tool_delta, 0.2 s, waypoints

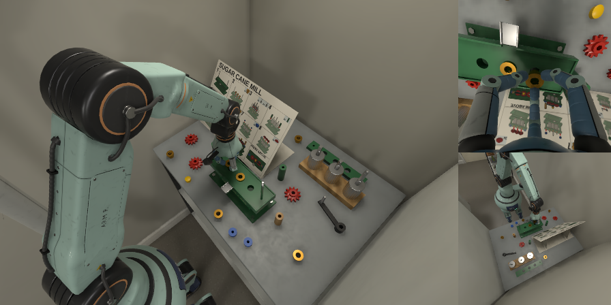R -50 691 444, 0 100 -1, -34 1 94, 25, tips 0 -21 145, 18 10 145, -17 10 145. Base. Camera 1659, -6 82 58, 100 7 0

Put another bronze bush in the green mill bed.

R499501506499500500485t500515493i481489489m518489490 B501499500
